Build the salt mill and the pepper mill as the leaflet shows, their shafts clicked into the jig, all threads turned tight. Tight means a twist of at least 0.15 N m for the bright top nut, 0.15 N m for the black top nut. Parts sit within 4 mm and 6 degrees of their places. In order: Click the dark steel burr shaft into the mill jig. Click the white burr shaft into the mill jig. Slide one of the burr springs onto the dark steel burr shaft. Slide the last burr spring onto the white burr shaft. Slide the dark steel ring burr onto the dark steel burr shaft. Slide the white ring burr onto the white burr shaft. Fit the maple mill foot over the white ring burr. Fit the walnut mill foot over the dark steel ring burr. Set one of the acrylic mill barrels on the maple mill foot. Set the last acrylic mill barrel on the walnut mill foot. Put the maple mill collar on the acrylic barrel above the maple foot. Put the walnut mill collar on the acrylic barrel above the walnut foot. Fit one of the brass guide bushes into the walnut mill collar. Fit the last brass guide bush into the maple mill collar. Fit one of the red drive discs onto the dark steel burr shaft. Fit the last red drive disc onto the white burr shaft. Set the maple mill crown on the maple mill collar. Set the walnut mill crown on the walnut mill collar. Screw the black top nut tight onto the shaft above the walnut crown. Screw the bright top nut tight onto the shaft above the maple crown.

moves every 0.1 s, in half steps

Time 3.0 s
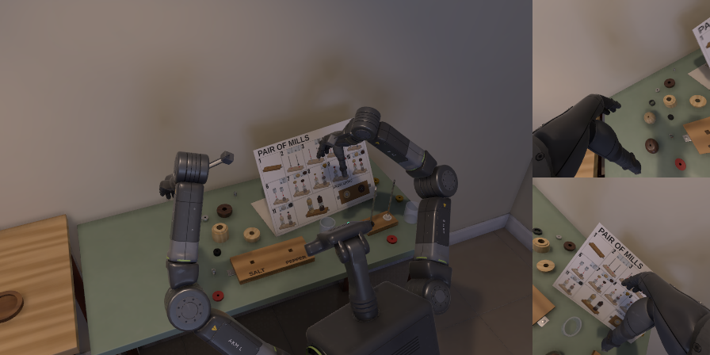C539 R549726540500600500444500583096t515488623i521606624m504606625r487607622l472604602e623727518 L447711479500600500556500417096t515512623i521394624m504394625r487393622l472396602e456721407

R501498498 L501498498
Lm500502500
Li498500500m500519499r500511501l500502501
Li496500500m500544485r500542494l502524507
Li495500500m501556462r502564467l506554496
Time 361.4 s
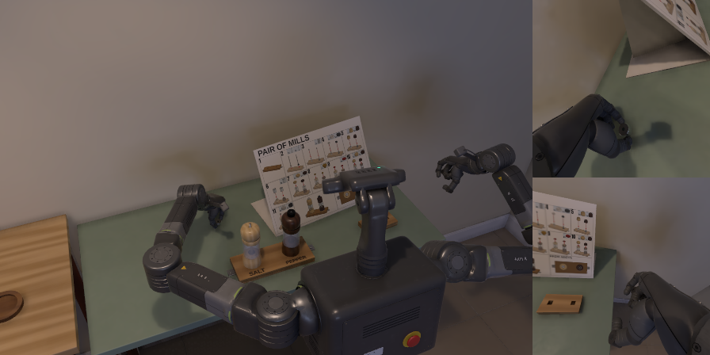C539 R636748542461592497493500600029t516517607i516577607m506543574r490540566l479540559e687746460 L455788542500600500460500409013t515474624i515435626m506457574r491460566l479461559e434734444

Lt500496500i501506500
Lt500498499i501504499
Lt501493498i501507497m500500498r500500499l500500499
Lt501489497i501511496m500500497r500500497l500500497
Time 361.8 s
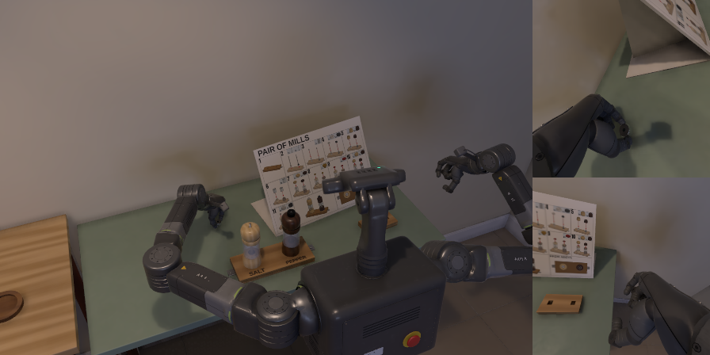C539 R636748542461592497493500600029t516517607i516577607m506543574r490540566l479540559e687746460 L455788542500600500460500409012t515474624i516437626m506457574r491460566l479461559e434734444

Lt501488497l501500497
Lt501488497m500500497r500500497
Lm500500497r500500497l501499498
L500494498m500500497l500500498
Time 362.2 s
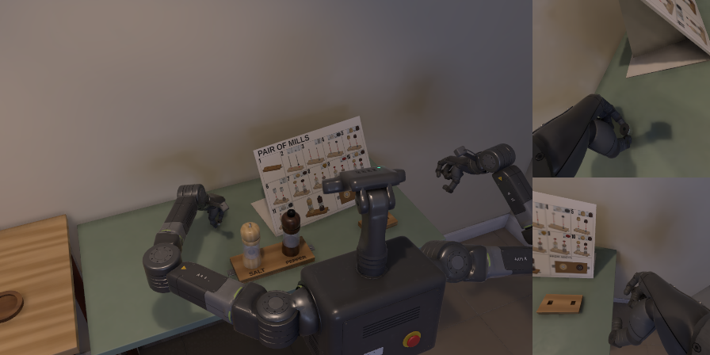C539 R636748542461592497493500600029t516517607i516577607m506543574r490540566l479540559e687746460 L455788542500600500460500409010t515472624i515438625m507456570r491460562l479461556e434734444

L498486498m500500497r499500497l500500498
L501468496m500500497r499500497l500500498
L506446489500496500500
L516426477500490500500m500500497r500499498l500499498
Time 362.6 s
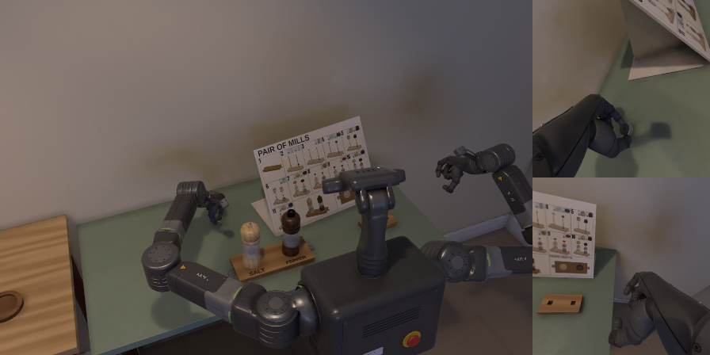C539 R636748542461592497493500600029t516517607i516577607m506543574r490540566l479540559e687746460 L456783542500600500460500408010t515472624i515438625m507456567r490460559l479460553e434732444

L526410460500482500500e481448462
L534404445500476500500e480442456
L540402436500474498500m500499498r500499499l500499499e482442454
L545404431498474498500
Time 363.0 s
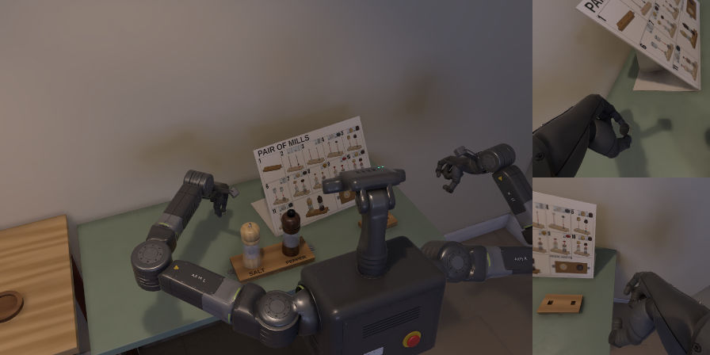C539 R636748542461592497493500600029t516517607i516577607m506543574r490540566l479540559e687746460 L462766533500600501473501404010t515472624i515438625m507456564r490459557l478459552e430722436

L546408429498476500500
L546410425498476500500r500499499l500499499
L549410422500474500500
L550418418500474498500
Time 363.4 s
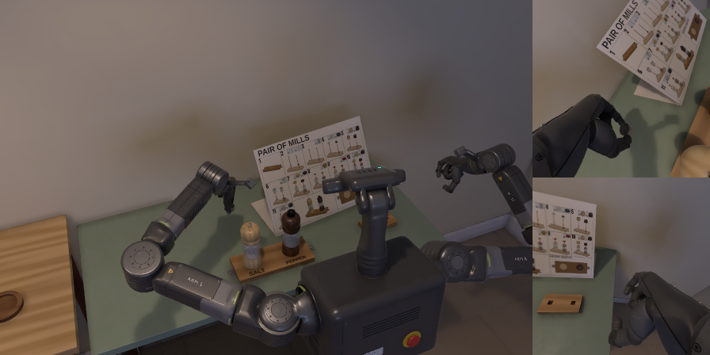C539 R636748542461592497493500600029t516517607i516577607m506543574r490540566l479540559e687746460 L471749519500600500489500401010t515472624i515438625m507455563r490458556l478458551e428713428

L554424414498472500500r499499499e503452472
L555438412498472500500e505450472
L557454411498470500500
L549478423498474498500
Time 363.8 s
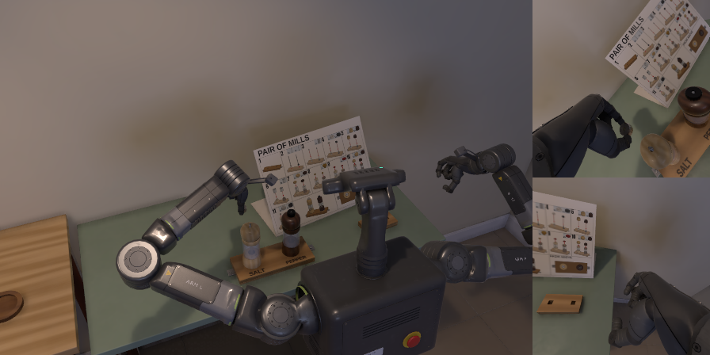C539 R637748542461592497493500600029t516517607i516577607m506543574r490540566l479540559e687747460 L481737503500600501508501400010t515472624i515438625m507455563r490457556l478458551e429705422

L534504445498480500500
L518518469498488500500
L506520487
L501512496
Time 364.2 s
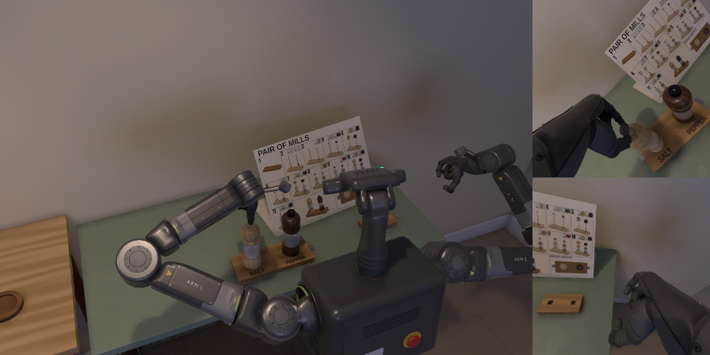C539 R637748542461592497493500600029t516517607i516577607m506543574r490540566l479540559e687747460 L486738496499600500518501402010t515472624i515438625m507455563r489457556l478458551e429703422

L498506500
hold
hold
hold
L498502498
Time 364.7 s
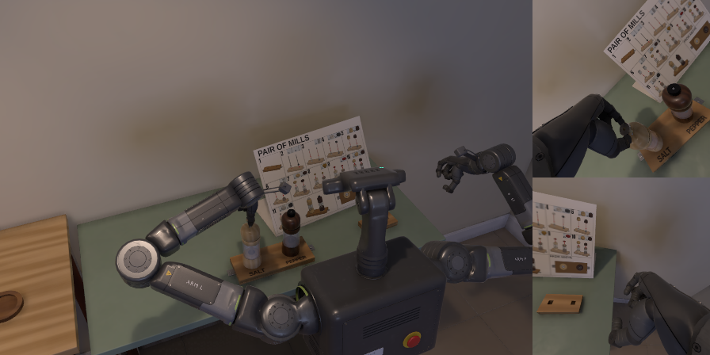C539 R637748542461592497493500600029t516517607i516577607m506543574r490540566l479540559e687747460 L486739496500600500518500402010t515472624i515438625m507455563r489457556l478458551e429704422

L496504497
L497506495
L496508497
L498510498
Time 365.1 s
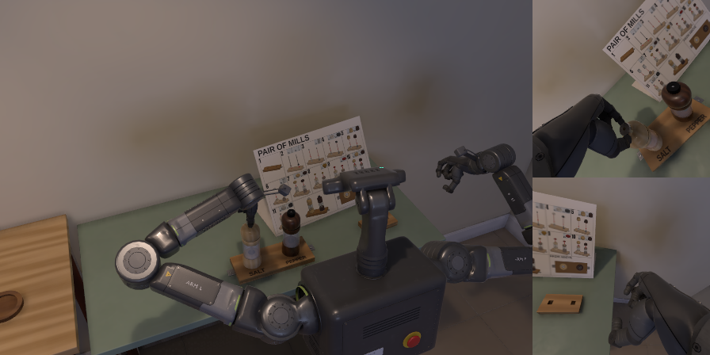C539 R637748542461592497493500600029t516517607i516577607m506543574r490540566l479540559e687747460 L486741495500600500518500402010t515472624i515438625m507455563r489457556l478458551e429704421

L498510500
L498510500
L498512500
L498510498
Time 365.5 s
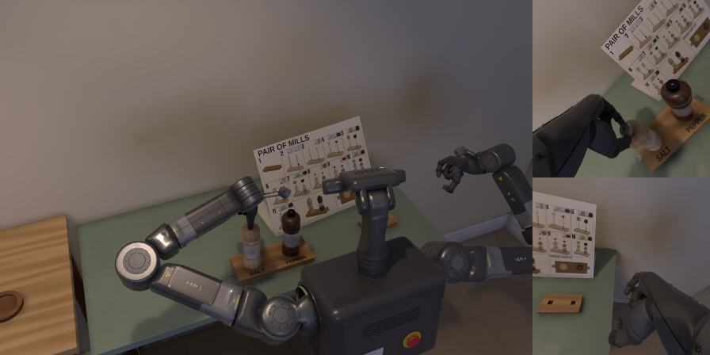C539 R636748542461592497493500600029t516517607i516577607m506543574r490540566l479540559e687747460 L486743495500600500518500402010t515472624i515438625m507455563r489457556l478458551e429705422

L498508498
hold
L498498500
hold
hold
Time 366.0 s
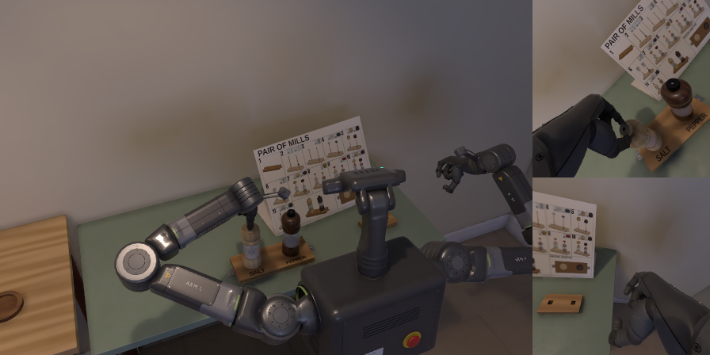C539 R636748542461592497493500600029t516517607i516577607m506543574r490540566l479540559e687747460 L486743495500600500518500402010t515472624i515438625m507455563r489457556l478458551e428706421

hold
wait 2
L500500498500504500500t503487497i502512497
L500500498500510500500t503484496i502515495
L498500500500532498500
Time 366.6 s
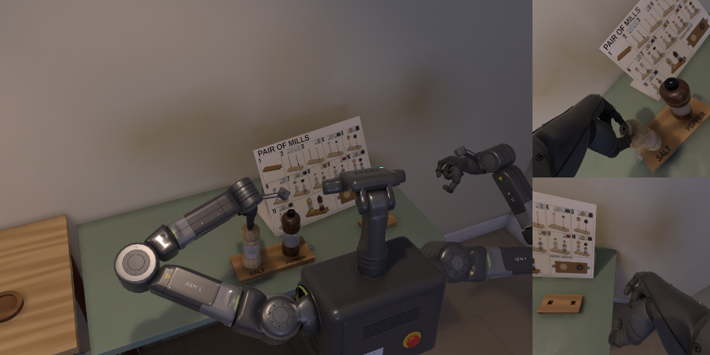C539 R636748542461592497493500600029t516517607i516577607m506543574r490540566l479540559e687747460 L486743495499600500513500401010t516471624i515438625m507455563r489457556l478458551e428706421

L500500500498558498500t503483495i503517494
L500500500498584500500t502483495
L502500500500598500500t501486496i502514495
L502500500500606498500t502484496i503516495
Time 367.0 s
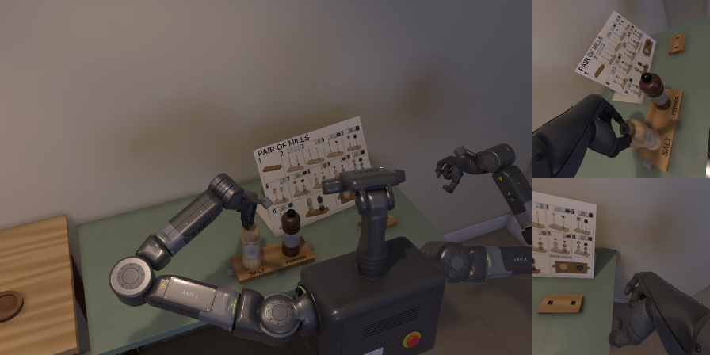C539 R636748542461592497493500600029t516517607i516577607m506543574r490540566l479540559e687747460 L486743495500600499460499408010t516471624i515438625m507455563r489457556l478458551e426712417

L502500498500608498500e499526518
L500500498502608500500
L502500498502610500500
L502500498500612500500t502484495i502518494e517514572
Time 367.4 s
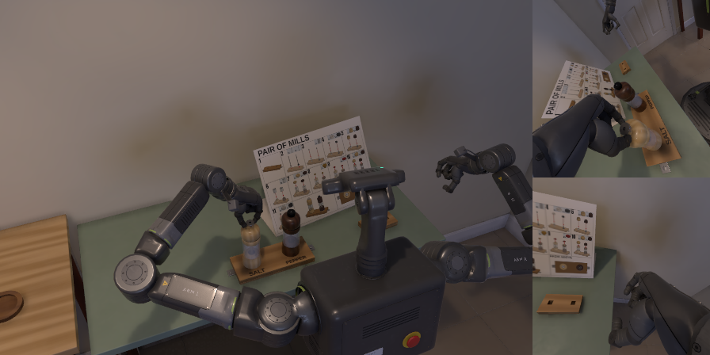C539 R636748542461592497493500600029t516517607i516577607m506543574r490540566l479540559e687747460 L486743496500600500410500456010t516471624i516438625m507455563r489457556l478458551e426717422

L503500496500610500500
L501500496500608500500
L501500496500606500500t501486496i502515496r500499500e536504584
L501500496500598500500t502484495i503516495
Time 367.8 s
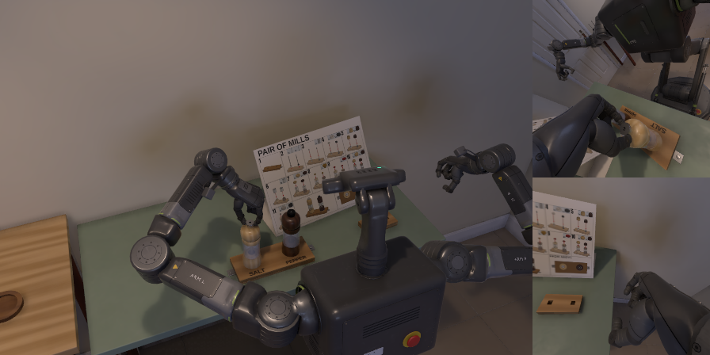C539 R637748542461592497493500600029t516517607i516577607m506543574r490540566l479540559e687746460 L487743496500600500403500525010t516471624i515438626m507455563r490457556l478458551e432719438

L499498496500580500500
L499500496500550500500
L497500495500522502500
Lt500488497i501512496
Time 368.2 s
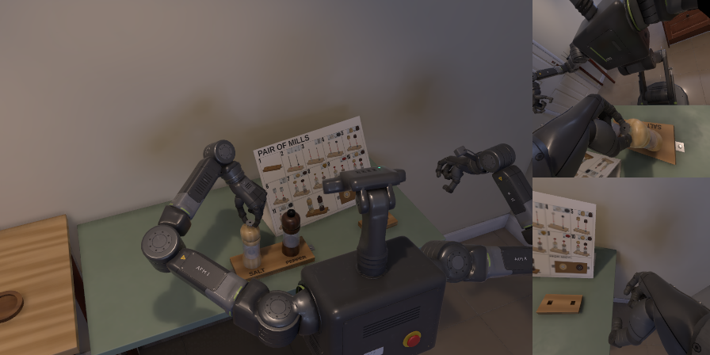C539 R637748542461592497493500600029t516517607i516577607m506543574r490540566l479540559e687747460 L487743496500600500415500553010t516471624i516438626m507455563r490457556l478458551e436719447

Lt501486496i502514495
Lt501485496i502515495
Lt501486496i502512496
Lt500497500i501498501m499503511
Lt500517503i503478503m498494540r500501502l501501501
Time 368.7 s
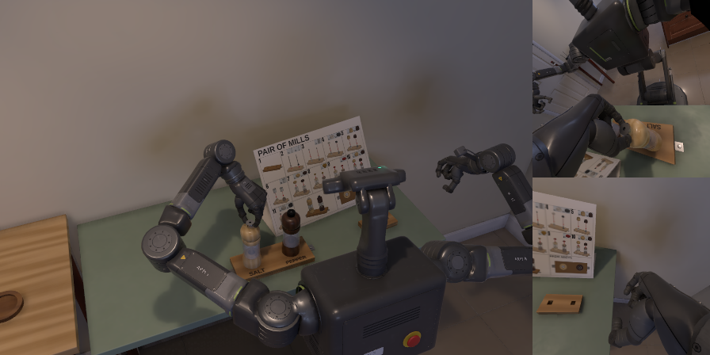C539 R636748542461592497493500600029t516517607i516577607m506543574r490540566l479540559e687747460 L487743495500600500415500553010t516472624i515437626m507456565r490457556l478458551e436719447

Lt499533501i505465501m497465558r500503506l501502503
L498498498t500534499i505467499m499439549r501504506l501501504
Lt500527496i506476496m501444524r500501507l500501505
Lm502464506r500500505l500501503
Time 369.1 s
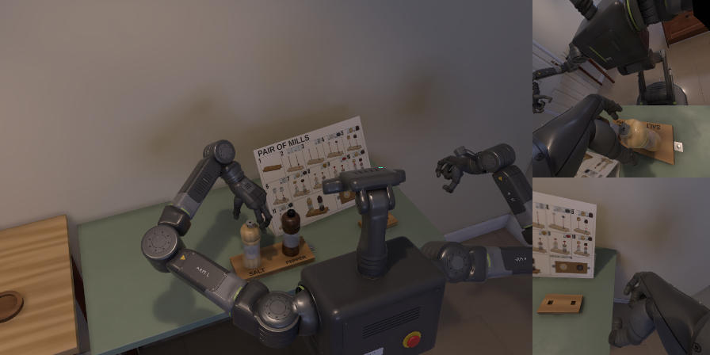C539 R636748542461592497493500600029t516517607i516577607m506543574r490540566l479540559e687747460 L487743495500600500415500552087t515506625i521401626m505407626r490460562l479459555e436719447

Lm502487499l500501502
Li501497499r500500502l500500502
L498498498500498500500t500494501i500505500m500507500l501501503
L498498498500494500500t500487501i500511500m500513500
